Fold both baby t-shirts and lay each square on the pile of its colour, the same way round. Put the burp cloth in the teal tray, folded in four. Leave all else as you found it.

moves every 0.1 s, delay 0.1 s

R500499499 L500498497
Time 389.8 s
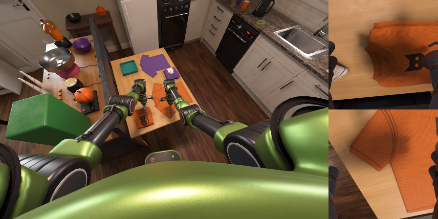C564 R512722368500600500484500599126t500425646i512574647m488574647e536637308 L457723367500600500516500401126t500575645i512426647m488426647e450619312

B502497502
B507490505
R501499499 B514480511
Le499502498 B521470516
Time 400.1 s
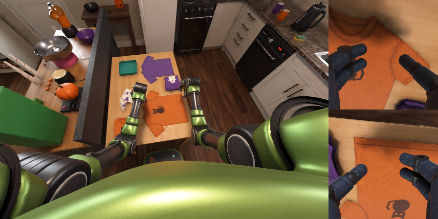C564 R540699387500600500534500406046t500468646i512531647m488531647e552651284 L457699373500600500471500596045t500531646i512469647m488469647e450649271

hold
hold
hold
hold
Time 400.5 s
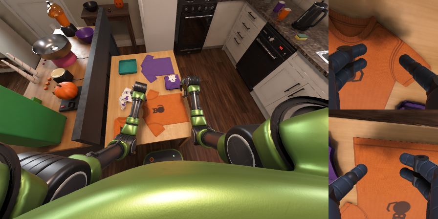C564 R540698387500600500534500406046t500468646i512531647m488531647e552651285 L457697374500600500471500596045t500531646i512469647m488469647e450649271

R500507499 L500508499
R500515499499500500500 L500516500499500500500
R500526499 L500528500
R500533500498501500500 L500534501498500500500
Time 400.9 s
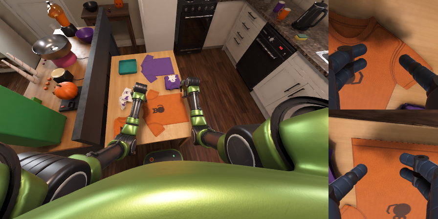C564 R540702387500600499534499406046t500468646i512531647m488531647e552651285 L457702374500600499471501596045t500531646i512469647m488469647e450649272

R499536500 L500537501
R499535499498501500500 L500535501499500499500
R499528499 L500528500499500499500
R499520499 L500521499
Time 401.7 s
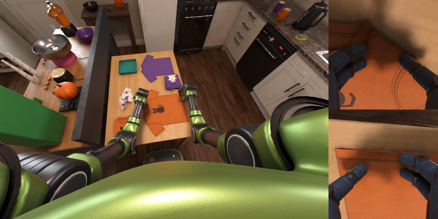C564 R540718387500600497533497406046t500468646i512531647m488531647e552650287 L457718374501600497471503596045t500531646i512469647m488469647e450648274

R500499499500500499500
L500499499
R500500499 L500500499
R500501499 L500501499
R500502499 L500502499
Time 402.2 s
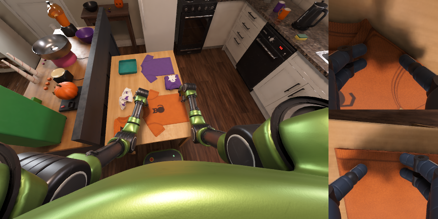C564 R540718387501600497533496406046t500468646i512531647m488531647e552650287 L457718374501600497471503596045t500531646i512469647m488469647e450648274

hold
hold
hold
R500501499 L500501499
R500502499 L500502499
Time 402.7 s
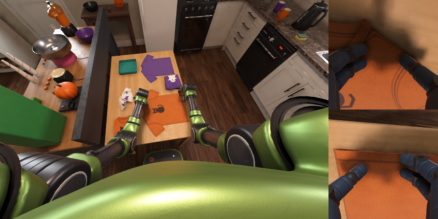C564 R540718387501600497533496406046t500468646i512531647m488531647e552650287 L457719374501600497471503596045t500531646i512469647m488469647e450648274

hold
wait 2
R500501499 L500501499
Ri500499499
R500501499 L500502499t500501500
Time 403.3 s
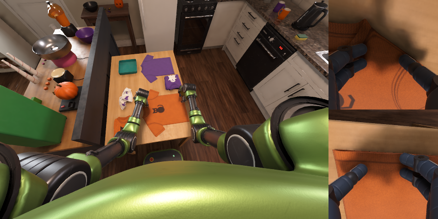C564 R540719388501600497533497406045t500468645i512531647m488531647e552650287 L457719375501600497471503596045t500531646i512469647m488469647e450648275

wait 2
Rm500499499 Lt500501500
Rt500505499i500497500m500495499 Lt500495499i500504499m500504499
Rt500511498i500493499m500491498 Lt500489498i500508499m500508499
Rt500514496i500490498m500489498 Lt500485497i500511498m500511498
Rt500514497i500489498m500489498 Lt500485496i500512498m500512498
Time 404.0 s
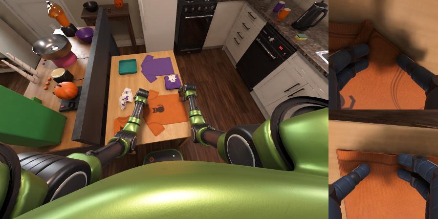C564 R540719388501600497533497406030t500477644i512525645m488524645e552650287 L458720374501600497471503596030t500522644i512475646m488475646e450648275

Rt500508498 Lt500491498
Rt500502500i500496500m500497500 L499499499t500497500i500504500m500505500
Rt500497502i500500501m500501501 Lt500503502i500500501m500500501
Rt500493503i500504502m500505502 Lt500508503i500495502m500495502
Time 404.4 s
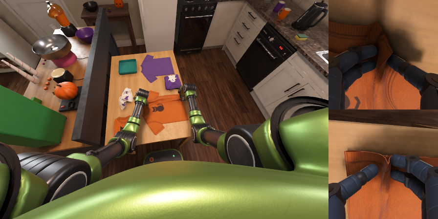C564 R540719387501600497533496406017t500484642i512518645m488518645e552650287 L457720374501600497471503596015t500515642i512483645m488483645e450648275

Rt500491503i500506502m500507502 Lt500511503i500493502m500493502
Rt500492502i500506501 Lt500509502i500493501m500493501
Rt500493502i500506501m500505501 Lt500508502i500494501m500494501
Rt500496501i500502501m500502501 Lt500504501i500497501m500497501
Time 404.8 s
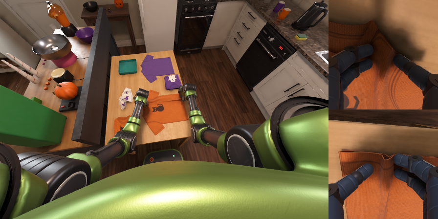C564 R540719388501600497533497406031t500476645i512524646m488524646e552650287 L457719375501600497471503596031t500524645i512476646m488476646e450648275

Rt500498501m500499500 Lt500502500i500499500
Rt500504499i500497499m500496499 Lt500495499i500504499m500504499
Rt500508498i500494498m500494498 Lt500491498i500508498m500508498
Rt500511497i500491498m500492498 Lt500486496i500512497m500512497
Rt500514495i500489497m500489497 Lt500482493i500515496m500515496
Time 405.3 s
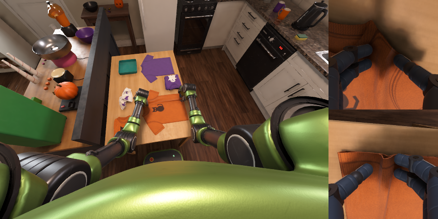C564 R540719388501600497533497406027t500478645i512523646m488521646e552650287 L457719374501600497471503596026t500522644i512478646m488478646e450648275

Rt500513495i500489497m500489497
Rt500510497i500491498m500491498 Lt500493498
Rt500504499 Lt500500502i500502501m500503500
Rt500501501i500498500m500498500 Lt500502503i500500502m500500501
